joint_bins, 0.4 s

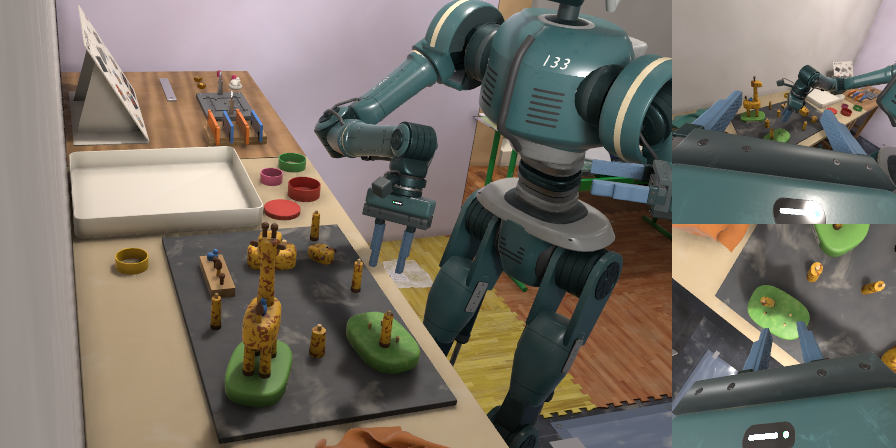R joints 55 11 -66 102 -136 97 43, 443 36 166, 28 16 -95, 52 -86 1, 36. L joints -16 33 57 134 -56 79 -44, 299 296 403, 55 -83 -7, -83 -54 -13, 110. Torso joints 462. Base. Camera 1291 849 845, -59 -66 -46, -78 63 9

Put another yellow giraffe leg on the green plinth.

104 175 129 179 124 127 140 82 128 128 128 128 128 128 128 255 128 128 128 128
